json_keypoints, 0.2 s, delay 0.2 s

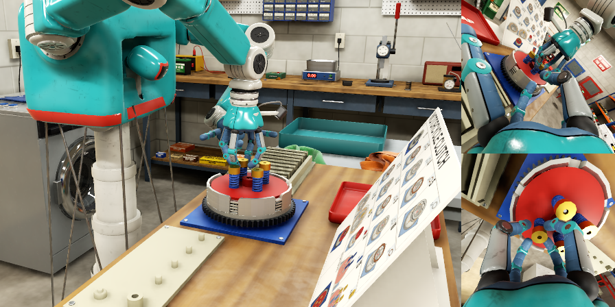R 430 -183 959, -1 0 -100, -21 -98 0, 31, tips 0 -23 123, 21 0 123, 0 21 123, -23 0 123. L 388 -44 979, 52 -85 1, 0 2 100, 12, tips 0 13 123, 96 0 109, 0 -13 123, -93 0 111. Base. Camera 657 -1074 1242, -26 92 -28, 96 28 2
{"right": {"points": [430.4, -182.4, 1079.0, 435.0, -157.7, 958.9, 424.4, -207.7, 959.1], "thumb": [0.0, -23.4, 123.5], "index": [21.2, 0.0, 122.7], "middle": [0.0, 21.1, 122.5], "ring": [-23.5, 0.0, 122.9]}, "left": {"points": [324.7, 58.4, 977.6, 387.6, -43.6, 995.1, 387.5, -44.1, 962.8], "thumb": [0.0, 12.8, 123.0], "index": [96.1, 0.0, 108.6], "middle": [0.0, -12.9, 122.8], "ring": [-92.9, 0.0, 111.4]}, "base": [0.0, 0.0, 0.000]}

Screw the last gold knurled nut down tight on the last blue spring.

{"right": {"points": [433.0, -182.6, 1077.8, 416.4, -161.1, 957.9, 448.3, -204.4, 957.8], "index": [22.7, 0.0, 123.3], "middle": [0.0, 24.3, 123.2], "ring": [-23.8, 0.0, 122.8]}, "left": {"points": [325.2, 58.6, 977.4, 388.1, -43.4, 994.8, 387.9, -43.9, 962.6], "thumb": [0.0, 12.4, 123.2], "index": [95.7, 0.0, 108.9], "middle": [0.0, -12.8, 122.9], "ring": [-96.2, 0.0, 108.3]}}
